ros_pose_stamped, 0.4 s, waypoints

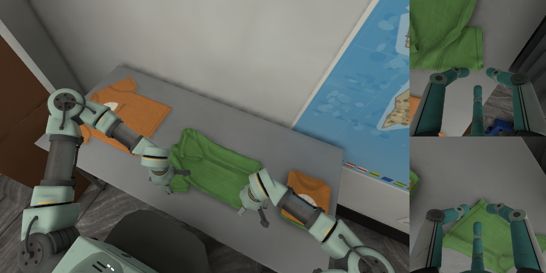R 431 -206 68, 1 1 -100, -19 98 1, 37, tips 0 -26 146, 23 13 147, -23 13 146. L 367 117 76, 1 0 -100, -61 -79 -1, 37, tips 0 26 147, 23 -13 147, -23 -13 147. Base. Camera 160 -128 888, 49 21 -85, 43 -90 3
right_pose: {position: {x: 0.4313, y: -0.2062, z: 0.0676}, orientation: {x: -0.097, y: 0.995, z: 0.003, w: 0.004}}
right_gripper: {position: 0.0371}
right_thumb: {thumb_x: 0.0000, thumb_y: -0.0264, thumb_z: 0.1462}
right_index: {index_x: 0.0231, index_y: 0.0132, index_z: 0.1466}
right_middle: {middle_x: -0.0232, middle_y: 0.0130, middle_z: 0.1464}
left_pose: {position: {x: 0.3668, y: 0.1168, z: 0.0757}, orientation: {x: -0.947, y: 0.321, z: -0.006, w: 0.002}}
left_gripper: {position: 0.0369}
left_thumb: {thumb_x: 0.0000, thumb_y: 0.0265, thumb_z: 0.1465}
left_index: {index_x: 0.0229, index_y: -0.0133, index_z: 0.1468}
left_middle: {middle_x: -0.0230, middle_y: -0.0130, middle_z: 0.1466}
base: {forward: 0.0000, left: 0.0000, turn_left: 0.000}

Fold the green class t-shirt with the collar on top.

right_pose: {position: {x: 0.4257, y: -0.1908, z: 0.0151}, orientation: {x: -0.118, y: 0.993, z: 0.010, w: 0.014}}
right_gripper: {position: 0.0374}
right_thumb: {thumb_x: 0.0000, thumb_y: -0.0264, thumb_z: 0.1461}
right_index: {index_x: 0.0233, index_y: 0.0131, index_z: 0.1466}
right_middle: {middle_x: -0.0233, middle_y: 0.0130, middle_z: 0.1456}
left_pose: {position: {x: 0.3575, y: 0.1177, z: 0.0163}, orientation: {x: -0.906, y: 0.423, z: -0.019, w: 0.001}}
left_gripper: {position: 0.0371}
left_thumb: {thumb_x: 0.0000, thumb_y: 0.0266, thumb_z: 0.1471}
left_index: {index_x: 0.0230, index_y: -0.0129, index_z: 0.1470}
left_middle: {middle_x: -0.0234, middle_y: -0.0131, middle_z: 0.1467}
